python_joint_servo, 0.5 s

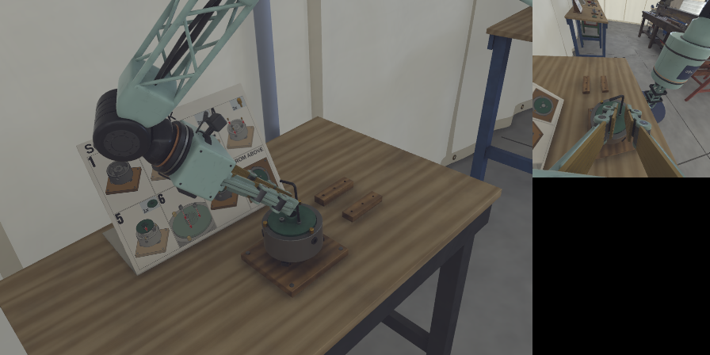R joints 47 56 80 -19 88 -21, 431 -581 1035, -69 26 -68, 31 95 5, 18. Torso joints 223. Camera 922 -4 1597, -52 -65 -56, -75 66 -8
arm.servo_j([0.813, 0.982, 1.401, -0.324, 1.536, -0.374])
arm.gripper.move(0.018)
torso.move(0.223)

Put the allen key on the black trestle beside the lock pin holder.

arm.servo_j([0.820, 0.977, 1.433, -0.325, 1.501, -0.371])
arm.gripper.move(0.000)
